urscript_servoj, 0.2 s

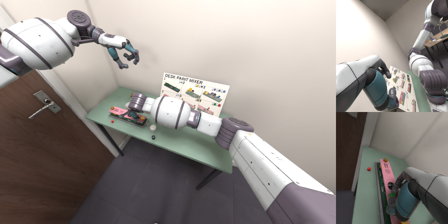R joints 82 4 -82 89 -146 64 -137, 645 322 47, 2 3 -100, 73 69 3, 2, tips 25 41 133, 27 72 135, 9 55 80. L joints 103 61 -71 86 141 -74 -69, 711 278 384, 1 -42 -91, -1 91 -42, 20, tips 24 -30 133, 25 -87 135, 9 -54 92. Torso joints 484. Base. Head 9 48. Camera 191 12 647, 67 11 -74, 16 -99 0
servoj([1.4256, 0.0728, -1.4258, 1.5494, -2.5442, 1.1135, -2.3936]) # right
rq_move(250) # right
set_thumb([0.025, 0.041, 0.133]) # right
set_index([0.027, 0.072, 0.135]) # right
set_middle([0.009, 0.055, 0.080]) # right
servoj([1.7951, 1.0733, -1.2313, 1.5022, 2.4633, -1.2970, -1.2027]) # left
rq_move(211) # left
set_thumb([0.024, -0.030, 0.133]) # left
set_index([0.025, -0.087, 0.135]) # left
set_middle([0.009, -0.054, 0.092]) # left
set_torso([0.484])
set_base([0.000, 0.000, 0.0000])
set_head([0.1576, 0.8320])

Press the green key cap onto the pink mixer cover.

servoj([1.4255, 0.0724, -1.4260, 1.5483, -2.5442, 1.1129, -2.3940]) # right
rq_move(255) # right
set_thumb([0.024, 0.045, 0.132]) # right
set_index([0.028, 0.069, 0.134]) # right
set_middle([0.009, 0.055, 0.081]) # right
set_thumb([0.024, -0.029, 0.133]) # left
set_index([0.026, -0.087, 0.136]) # left
set_middle([0.009, -0.054, 0.093]) # left
set_base([0.000, 0.000, 0.0001])
set_head([0.1560, 0.8327])
